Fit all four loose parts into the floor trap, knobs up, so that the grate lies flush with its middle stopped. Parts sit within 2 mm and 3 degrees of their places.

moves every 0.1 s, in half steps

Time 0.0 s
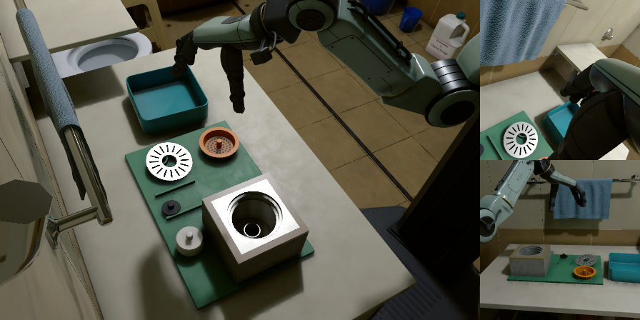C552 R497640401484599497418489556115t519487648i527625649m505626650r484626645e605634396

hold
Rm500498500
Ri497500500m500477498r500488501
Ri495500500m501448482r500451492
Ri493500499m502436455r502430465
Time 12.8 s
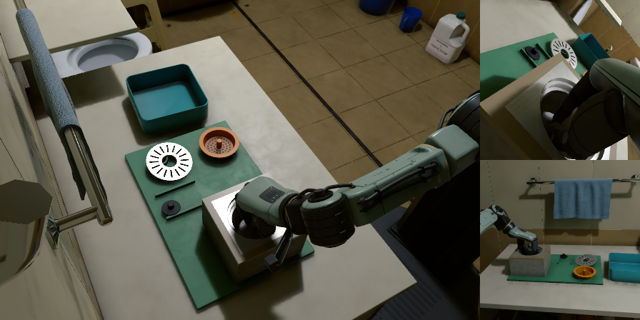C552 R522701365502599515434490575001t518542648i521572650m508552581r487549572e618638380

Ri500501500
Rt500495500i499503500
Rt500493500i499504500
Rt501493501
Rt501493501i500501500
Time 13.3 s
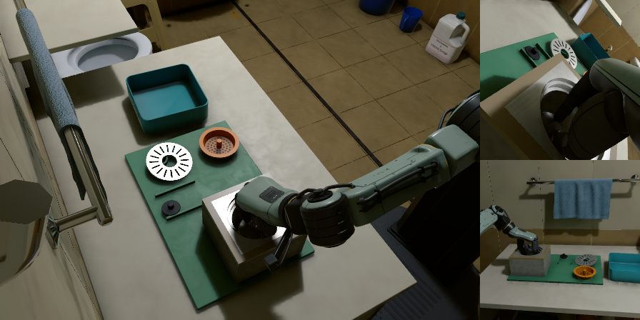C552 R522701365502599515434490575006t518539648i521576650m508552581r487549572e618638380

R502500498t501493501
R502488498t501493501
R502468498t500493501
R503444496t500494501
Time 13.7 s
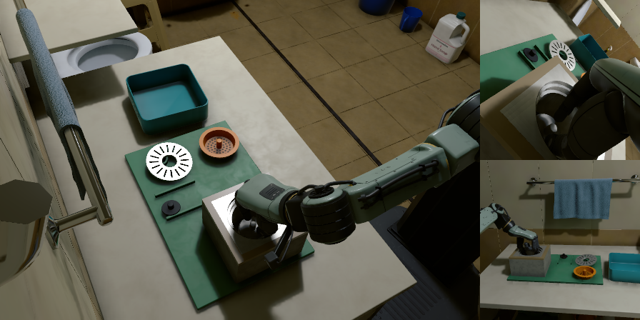C552 R522698365502599515434490575011t519534649i521576650m508552581r487549572e619638380

R500430500t500500501m500500502r500500501
R497430510500502502500t500503500m500500503r500500504
R493440523498504502500t500504500m500501504r500499505
R487458549495506505500t500503499m500502504r500499505
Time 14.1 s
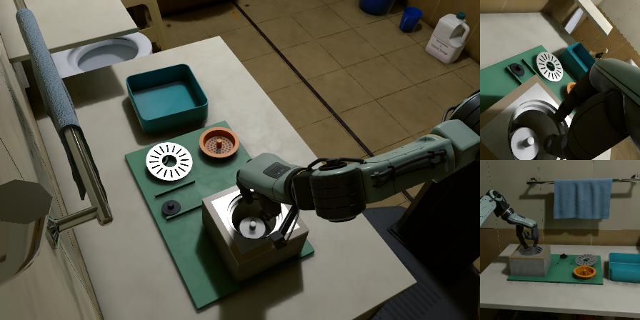C552 R522683367500599514435490576010t519534649i521576650m508552584r487549576e619639381

R480476572492508511500m500501504r500500504
R478494588490514517500t500501500
R475506598487516520500m500500502
R475518599487518522500m500500502
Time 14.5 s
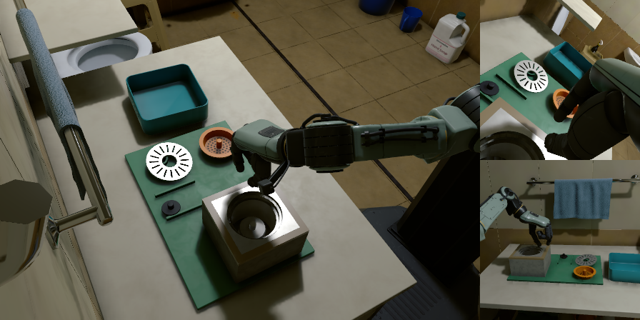C552 R516681385490599506444489582009t519536649i521576650m508553587r487549579e622641389

R475526598487518522500m500499502
R475530596487518524500
R477534596487518524500
R477538594487518524500
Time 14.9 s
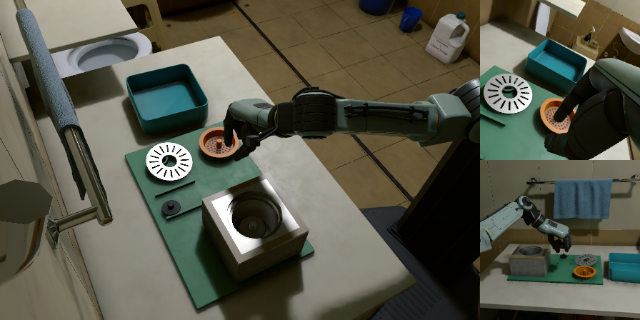C552 R510687407474596498457491590009t519536649i521576650m508552589r487549580e626643397

R478544590489516523500
R479544582491514519500
R481542570494510513500
R486536547497506508500
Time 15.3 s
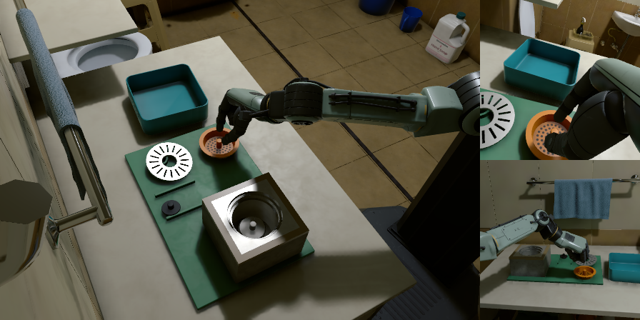C552 R505696425461592493468493594009t519536649i521576650m508552589r487549580e627643401

R492528527
R498514512
R500504502
hold
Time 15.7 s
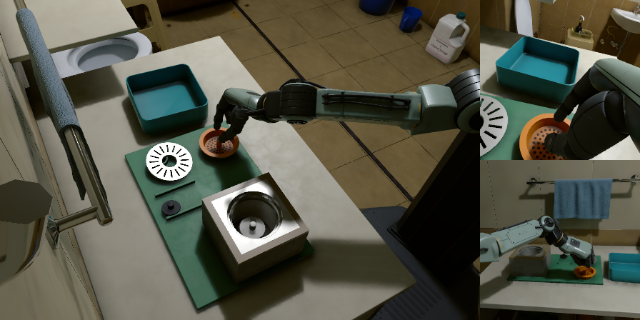C552 R504700428460591494469493595009t519536649i521576650m508552589r487549580e626643402

hold
R500510502t500499500i500502500
R499520504
R499528504
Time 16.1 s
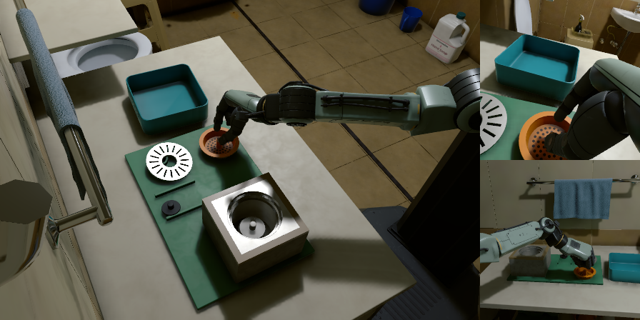C552 R504702429460591494469493595010t519536649i521577650m508552589r487549580e625643402

R502532502
R502528502500500502500
R500518500
R500508500
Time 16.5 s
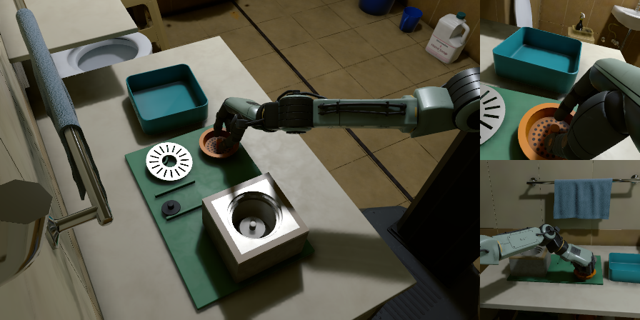C552 R504708429459591493469493595010t519535649i521577650m508552589r487549580e625643402

hold
hold
R500502500t500503500i500499500
R502502500t500506500i500495500
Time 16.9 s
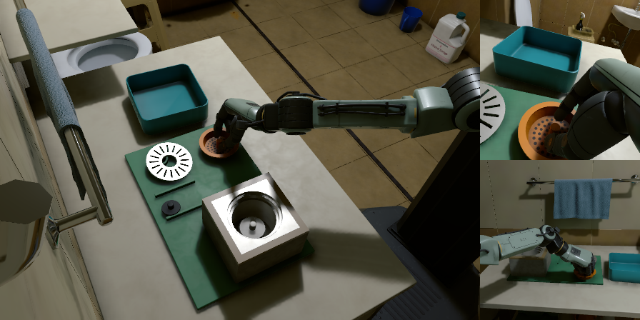C552 R504709429459591494469493595009t519537649i521577650m508552589r487549580e625643402

hold
Rt500505500i500495500
Rt500505500i500495500
Rt500505500i501495500
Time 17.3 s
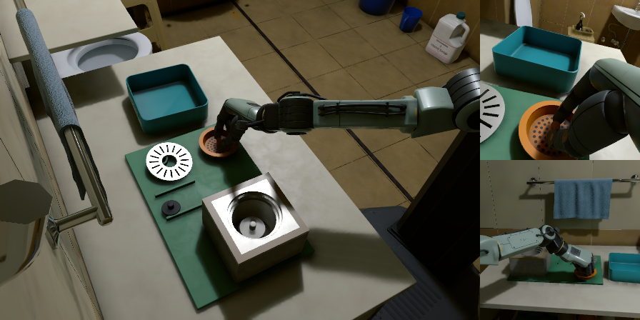C552 R504709429459591494469493595001t519542649i521572651m508552589r487549580e625643402

Rt500503499i500498499
R500500500t501505498i501495498m500500497r500500497
R500492500m500499496r500500496
R500478500t501507498i501493498
R503460494m500500496r500500497
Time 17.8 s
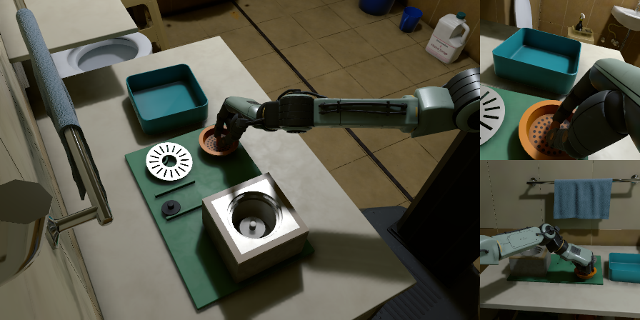C552 R504707429459591494469493595000t520542649i521571650m508552586r487549576e625643402

R504444482500498500500m500500496r500500497
R512436459500494500500
R518434438500492500500i501494499m500500497r500501497
R523440422498490498500
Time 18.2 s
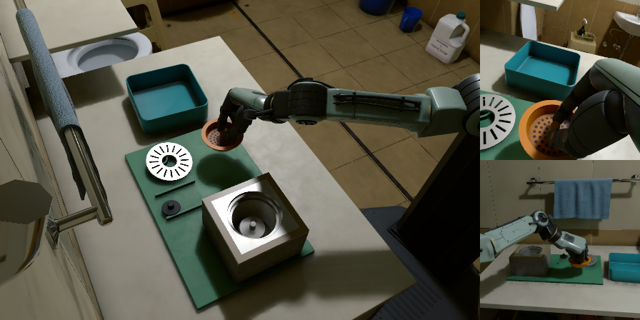C552 R507693421459591492466492594000t519543649i521571650m508552582r487549573e630644401

R524450414498490498500
R526460411500490500500
R527466407500488500500
R527470405498488500500
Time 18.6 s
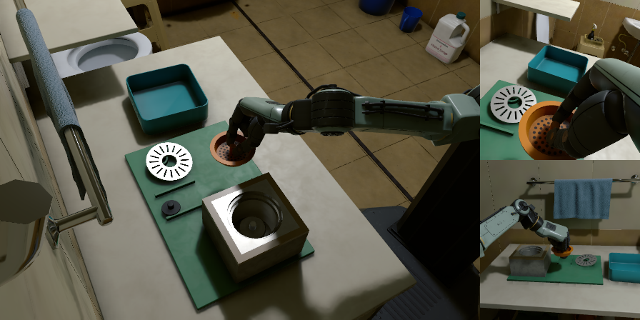C552 R512683401460591489459492591000t519543649i521571651m508552581r487550571e635645398

R529476403498488498500
R529484403498488498500
R527488403498488500500
R526496409498490500500
